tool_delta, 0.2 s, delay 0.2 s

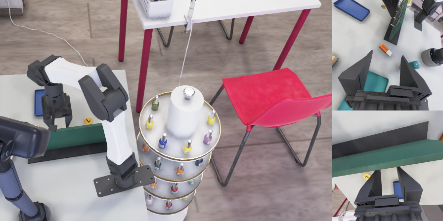R -210 1182 768, 3 99 -10, -97 1 -25, 42. L -431 1145 688, 79 56 24, 40 -18 -90, 75. Camera 2046, 10 80 60, 99 -13 0

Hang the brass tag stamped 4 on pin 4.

R502502501500500500499 L500500500
